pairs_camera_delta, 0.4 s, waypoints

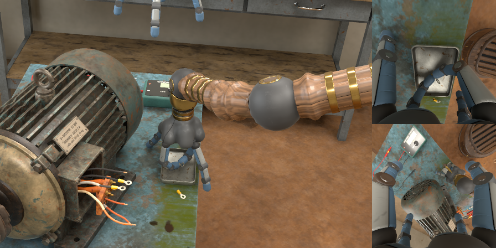R -73 -298 1531, -6 81 58, -5 58 -82, 195, tips 0 -110 179, 109 0 179, 0 109 179, -109 0 179. L -21 122 1671, -7 81 58, 71 -37 59, 0, tips 0 9 162, 127 0 172, 0 -11 163, -115 0 178. Camera 1076, 6 -81 -58

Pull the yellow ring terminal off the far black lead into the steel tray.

R: position x=+0 y=+0 z=+0 rotation rx=+0.1 ry=+0.0 rz=+0.1 | L: position x=+0 y=+0 z=-1 rotation rx=-0.3 ry=+0.1 rz=-0.2 grip=+6 thumb thumb_x=+0 thumb_y=+3 thumb_z=+0 index index_x=-2 index_y=+0 index_z=+2 middle middle_x=+0 middle_y=-3 middle_z=+0 ring ring_x=+0 ring_y=+0 ring_z=+0
